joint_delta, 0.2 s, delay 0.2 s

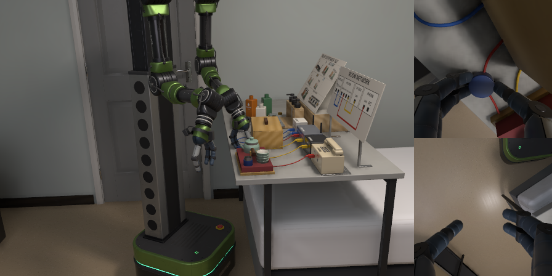R joints 26 -4 97 -37 -77 -111, 395 -448 111, 0 0 -100, 4 100 0, 59, tips 0 -39 145, 12 37 146, -12 37 147. L joints -43 -17 92 -27 -43 -136, 334 33 17, 0 0 -100, 97 -24 0, 28, tips 0 23 144, 12 -23 146, -12 -23 146. Torso joints 771. Base. Camera 1064 -1633 654, -46 83 -31, 88 47 -4

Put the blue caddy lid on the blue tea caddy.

R500500500500500500501t500501500i500500500m500500500 L489497622539388445485t500476490i500520493m500521492 B500500500
